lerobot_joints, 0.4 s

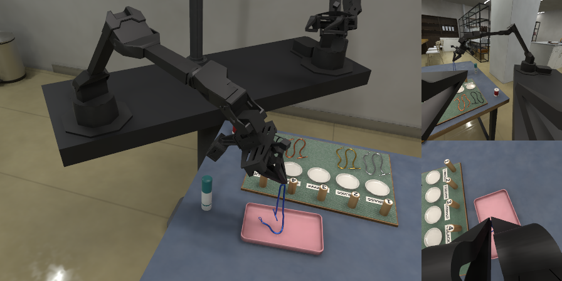R joints 21 39 58 17 52 148, 639 -201 946, 40 39 -83, 72 -70 1, 2. L joints 29 -33 152 110 50 42, 241 202 1077, 25 -96 -9, -95 -23 -22, 66. Camera 1059 -593 1456, -71 38 -60, 45 89 2
{"right_j1.pos": 20.8, "right_j2.pos": 39.3, "right_j3.pos": 58.2, "right_j4.pos": 16.7, "right_j5.pos": 52.2, "right_j6.pos": 148.0, "right_grip.pos": 3, "left_j1.pos": 29.0, "left_j2.pos": -32.9, "left_j3.pos": 152.5, "left_j4.pos": 109.7, "left_j5.pos": 49.9, "left_j6.pos": 42.5, "left_grip.pos": 100}

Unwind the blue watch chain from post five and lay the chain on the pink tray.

{"right_j1.pos": 22.6, "right_j2.pos": 50.0, "right_j3.pos": 50.3, "right_j4.pos": 14.1, "right_j5.pos": 50.9, "right_j6.pos": 151.4, "right_grip.pos": 0, "left_j1.pos": 29.0, "left_j2.pos": -32.9, "left_j3.pos": 152.5, "left_j4.pos": 109.7, "left_j5.pos": 49.9, "left_j6.pos": 42.5, "left_grip.pos": 100}
